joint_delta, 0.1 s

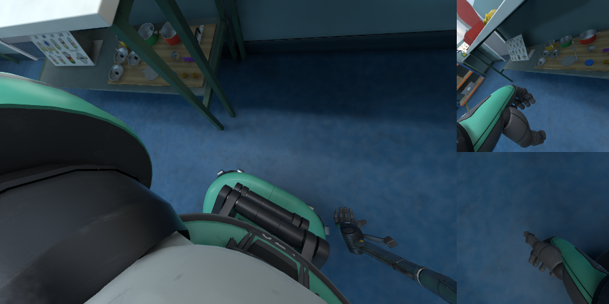R joints 48 32 -121 51 -21 -34 -72, 290 -335 104, 76 16 -64, -50 -49 -71, 0, tips 68 89 86, 22 59 116, 5 61 123, -12 58 118, -30 52 100. L joints -34 0 87 130 57 -68 18, 118 614 620, 1 0 -100, -36 -93 0, 60, tips 15 -9 124, 21 -84 125, 4 -84 125, -12 -85 122, -28 -87 109. Torso joints 10. Base. Head 31 54. Camera 259 37 957, 3 30 -95, 44 -86 -26

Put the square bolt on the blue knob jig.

R492496523495536491513500t501500500i506546505m500551505r494548504l490538505 L500500500500500500500501t500500500i500500500m500500500r500500500l500499500 B500500500
